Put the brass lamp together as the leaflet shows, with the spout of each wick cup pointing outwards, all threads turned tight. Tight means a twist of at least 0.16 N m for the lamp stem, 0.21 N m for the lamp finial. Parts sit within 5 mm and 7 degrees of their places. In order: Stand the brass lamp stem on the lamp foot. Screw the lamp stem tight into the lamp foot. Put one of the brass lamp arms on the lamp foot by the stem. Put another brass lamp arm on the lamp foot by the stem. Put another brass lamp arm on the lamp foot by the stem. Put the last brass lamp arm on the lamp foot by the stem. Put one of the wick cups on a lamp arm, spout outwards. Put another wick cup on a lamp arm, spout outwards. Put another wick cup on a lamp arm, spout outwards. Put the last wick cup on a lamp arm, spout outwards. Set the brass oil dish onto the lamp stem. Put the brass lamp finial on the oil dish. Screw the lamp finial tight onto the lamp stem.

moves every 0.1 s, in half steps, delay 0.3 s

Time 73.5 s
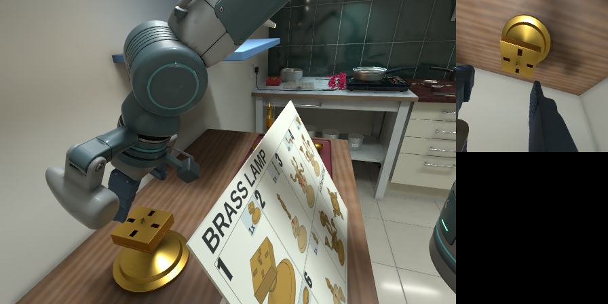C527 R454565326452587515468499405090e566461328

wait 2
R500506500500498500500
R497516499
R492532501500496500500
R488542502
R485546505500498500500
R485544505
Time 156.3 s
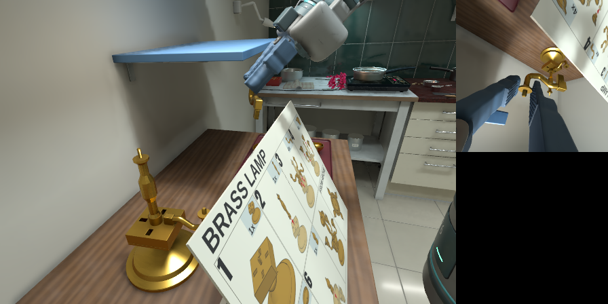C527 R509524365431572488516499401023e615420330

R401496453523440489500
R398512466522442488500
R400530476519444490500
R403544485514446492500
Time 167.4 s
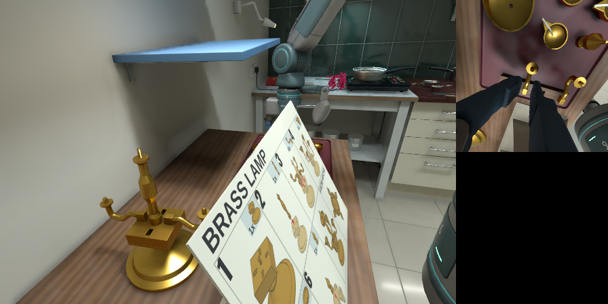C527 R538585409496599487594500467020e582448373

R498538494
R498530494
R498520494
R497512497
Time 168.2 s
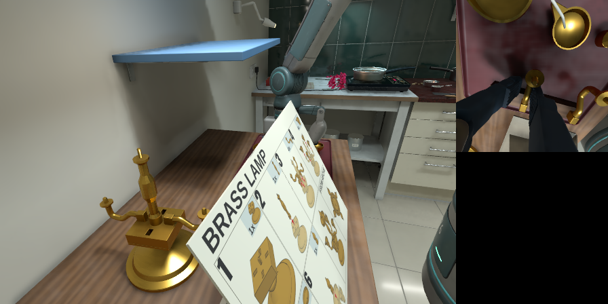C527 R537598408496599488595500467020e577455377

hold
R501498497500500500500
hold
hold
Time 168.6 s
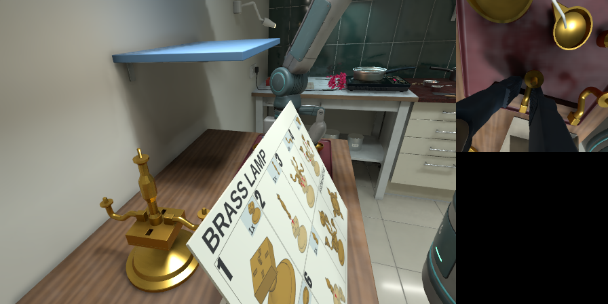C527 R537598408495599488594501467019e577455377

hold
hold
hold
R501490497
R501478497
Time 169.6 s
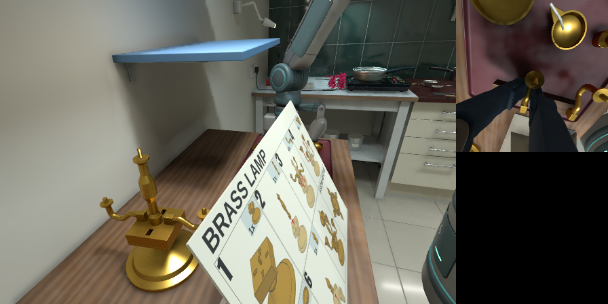C527 R537591408496599488594500467010e580451374

R530394468499486498500
R533390463499484498500
R529390461500482498500
R526392459502482498500
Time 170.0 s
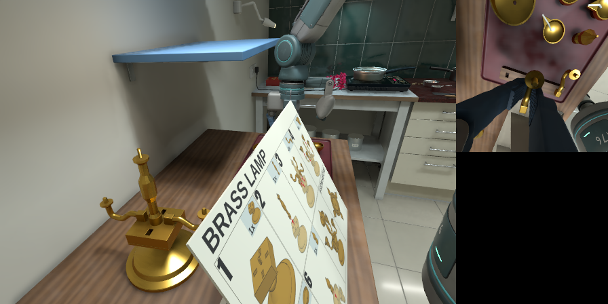C527 R541574404496599489596501473010e589438363

R520394455502484498500
R508398448502488498500
R494402442502490500500
R472414435502492500500
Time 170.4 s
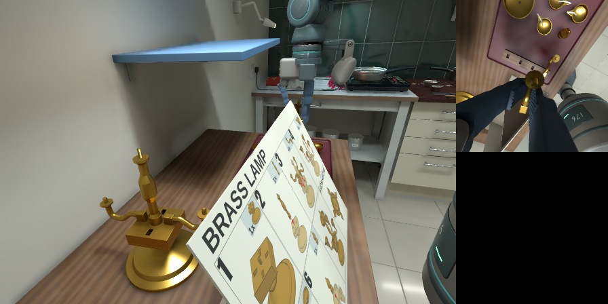C527 R546552397498600490599500485010e601427349

R453428430502494502500
R434446427502498502500
R420460426504498502500
R412478428504500502500
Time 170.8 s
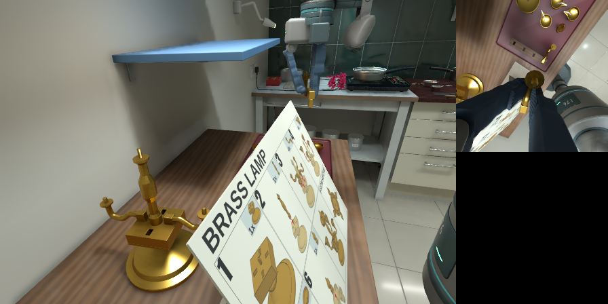C527 R544534385499600493600500492010e609422337

R409492430504500502500
R407506434506500502500
R405518437508500501500
R404528443506500502500
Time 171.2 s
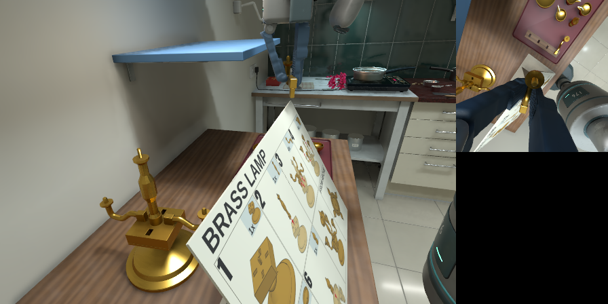C527 R527527370499600496600501492010e603423334

R406536449506500502500
R409548456504502500500
R411560466502506500500
R414572479498508502500
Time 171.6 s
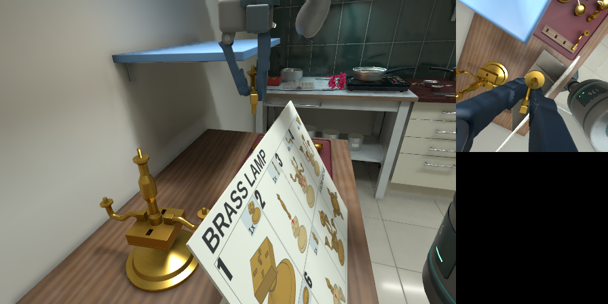C527 R508531358500600501600500493010e589428332

R419580489494510503500
R425584496492512503500
R428586501492512503500
R434582504495512505500
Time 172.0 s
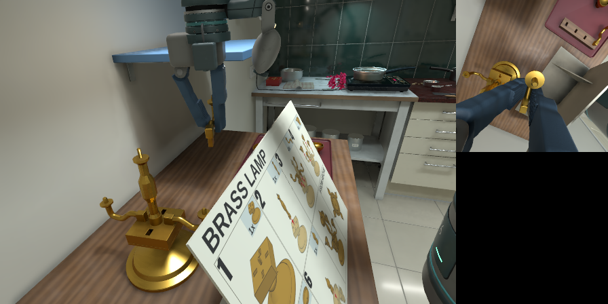C527 R490545352501600503599499489010e571439333

R442574506495510505500
R456558506494508503500
R470542504496506503500
R484524503498504502500
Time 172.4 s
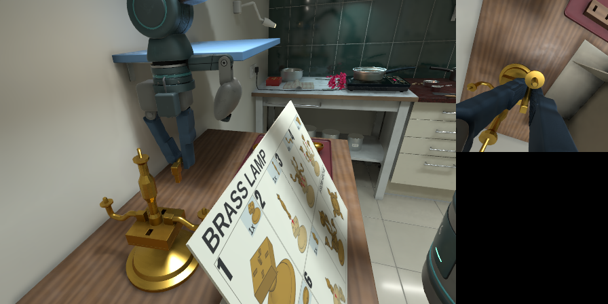C527 R475562352500600498598499480010e556453336

R494510501498502502500
hold
hold
hold
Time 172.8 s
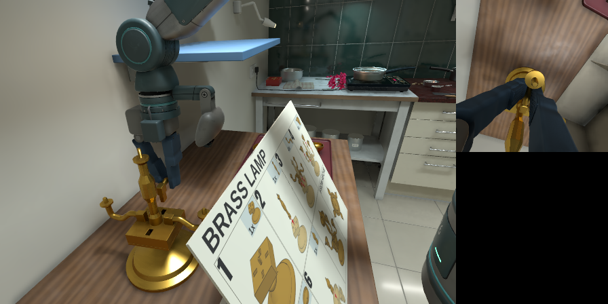C527 R469570352499600496597500477010e552459338

hold
hold
R502496501
R505496503
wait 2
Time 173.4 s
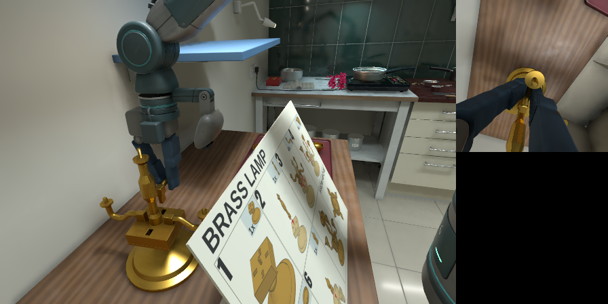C527 R469570353499600495597500477010e551459338

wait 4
R501502496
R500508490498500500500
R499514488496498501500
R500516492
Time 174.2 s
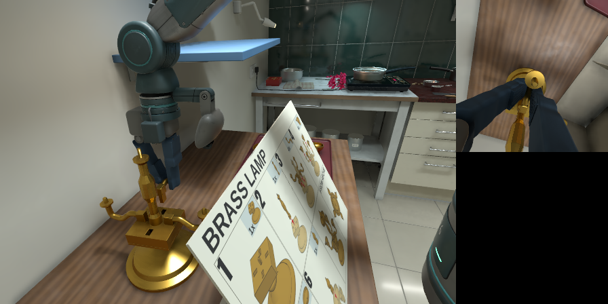C527 R469570353499600495597500477010e551459338

R501514498
R502512500
R504508499
R504504499
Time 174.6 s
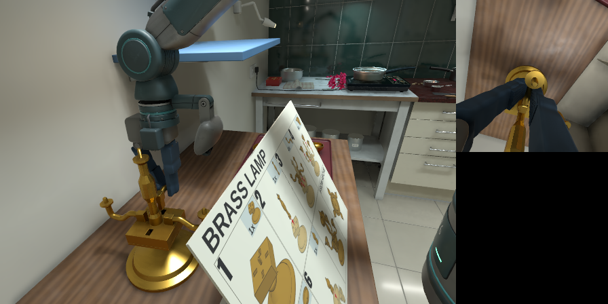C527 R468574351499600493597500478010e550461338

hold
R502498502
hold
hold
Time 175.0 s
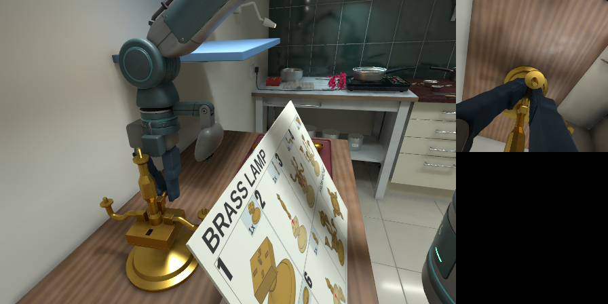C527 R468576351499600493597500477010e549462338

R502498502
R502504502
R502510500
R502514500
R502510500
R502504502
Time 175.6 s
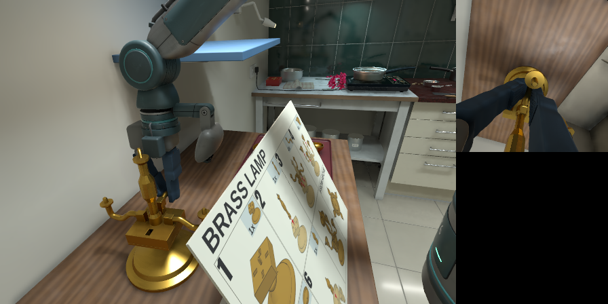C527 R468577351499600493597500478010e549463338

R502500502
hold
hold
R502498502500500500510
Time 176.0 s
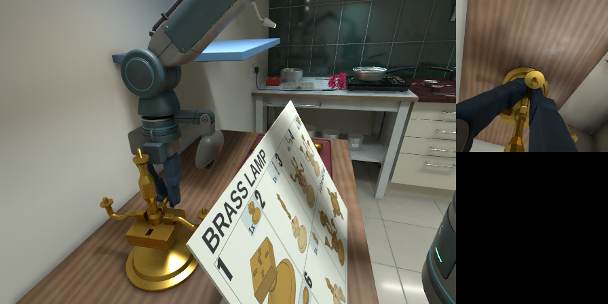C527 R468579351499600493597500478010e548464338

hold
hold
hold
hold
hold
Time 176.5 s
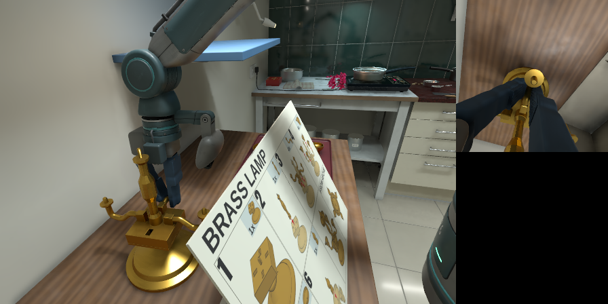C527 R468580351499600493597500478020e548464338

R504496499
R506492499
R508476500
R509458502
R513436503500500502500
R519426502
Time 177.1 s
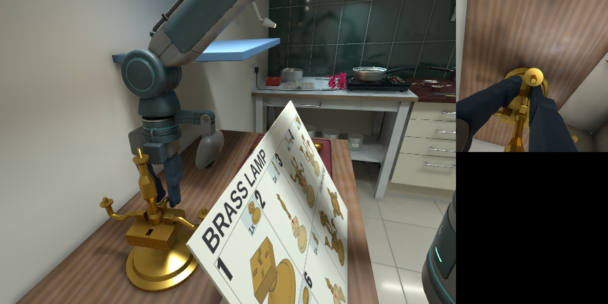C527 R469579351499600493597500478020e549463338

R538418497501500504500
R558420493503498505500
R576418491504498507500
R584420492504498507500
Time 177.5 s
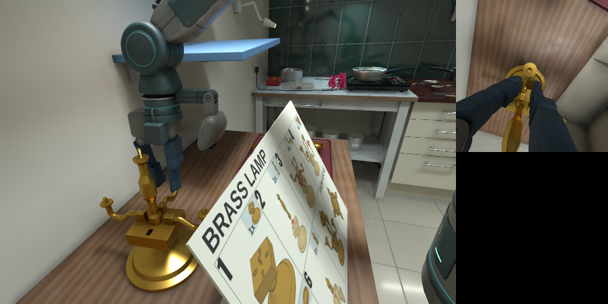C527 R471566351498600494597501478020e556453337

R587422496503498505500
R590424499501496506500
R591426508501496506500
R593428516501498506500
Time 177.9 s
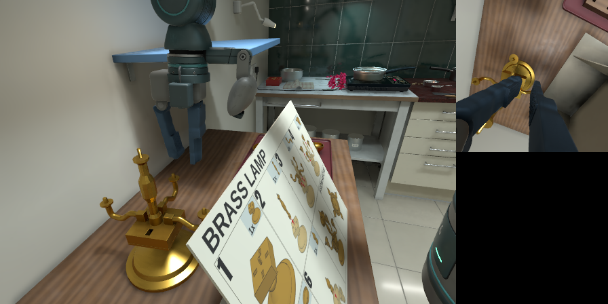C527 R489549349491600496597508479020e575436333

R596436525501498506500
R599446530499498506500
R604462536
R607478540500500502500
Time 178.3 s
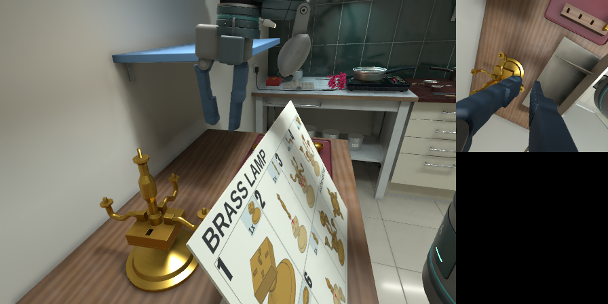C527 R505536351486599497597513481020e597425330

R609498542500502500500
R607512544502504498500
R602528547501506496500
R595540549501508494500
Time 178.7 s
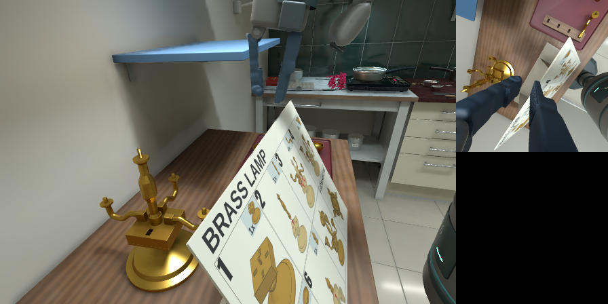C527 R526530358482598497597517482020e615420327

R584556555498508492500
R574566560498508492500
R562576564498506490500
R553582565500506490500
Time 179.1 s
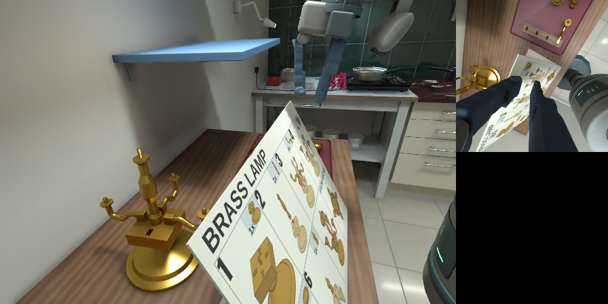C527 R548538369485599497596514477020e621419327

R539588564498506490500
R527592563496506493500
R518596564496506493500
R512596563496506493500
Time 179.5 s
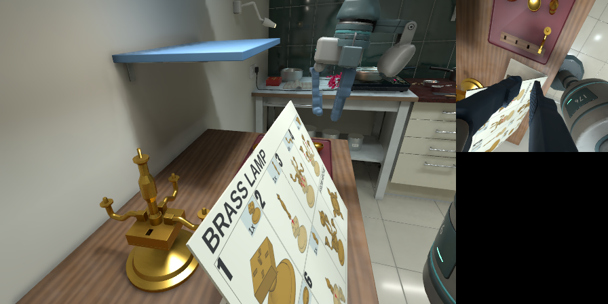C527 R558552381489599495596509473020e612422339

R509590558494504494500
R508580552494504495500
R507562540
R505544528499502498500
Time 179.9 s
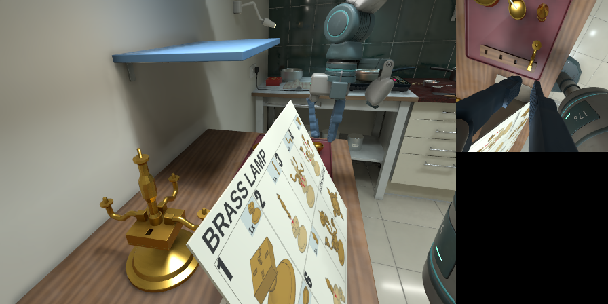C527 R561571393494599491595503469020e599431359

R501524515
R500512506500500500500
hold
R502500499
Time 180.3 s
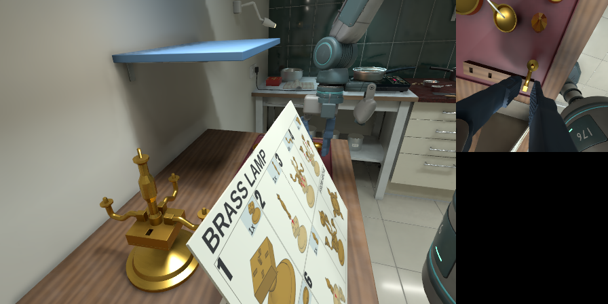C527 R562583401496599488595500467020e595439369

hold
hold
hold
hold
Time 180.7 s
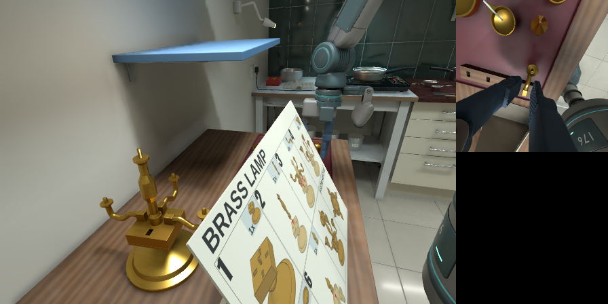C527 R562584402496599488595500467020e594439370

R499498496
R498498494
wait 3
R501506496
R500514494
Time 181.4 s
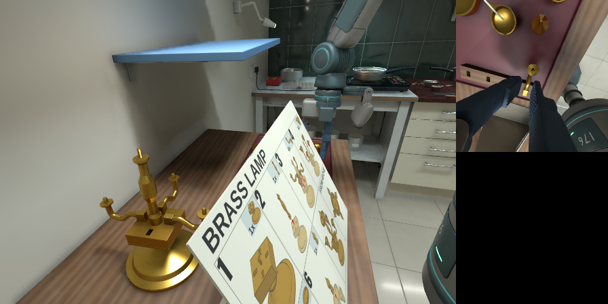C527 R561584402496599488595500467020e594439370

R499530492
R497540492
R499544492
R498538494
R498530494
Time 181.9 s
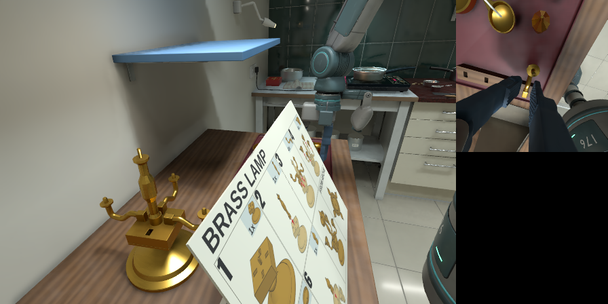C527 R561590400496599488595500467020e591443373

R498522494
R497510497
hold
R499498498
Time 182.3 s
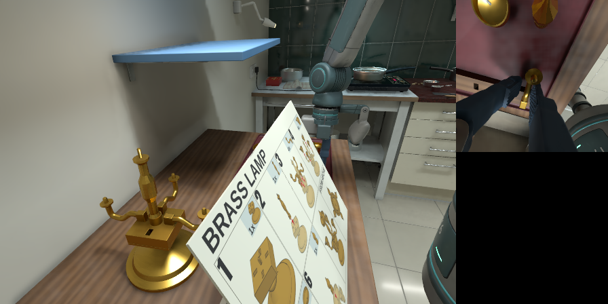C527 R561597400496599488595500467020e588447376

hold
hold
R499498498500502500480
hold
hold
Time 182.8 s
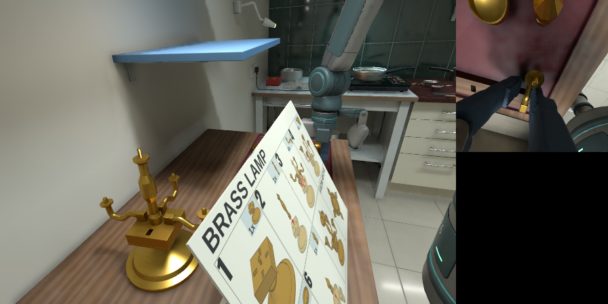C527 R560598400496599488595500467020e588447377

hold
hold
R501498497
hold
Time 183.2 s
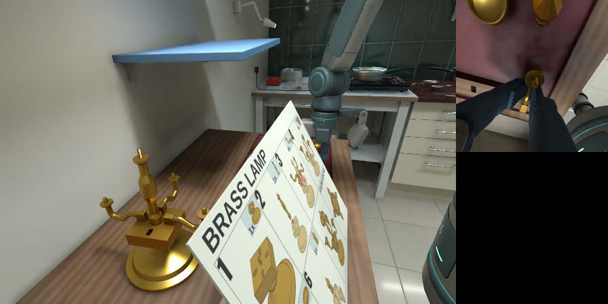C527 R560598400496599488594500467010e587448377

hold
R501490497
R501480497
R499458498
R495438498500504500500
R483420495502516499500
R471410491500528500500
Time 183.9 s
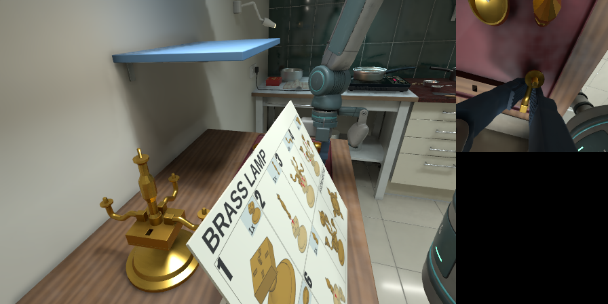C527 R560596400496599488594500467010e589445375

R457402489501540502500
R448398489500548504500
R444396486500554504500
R444396486499554506500
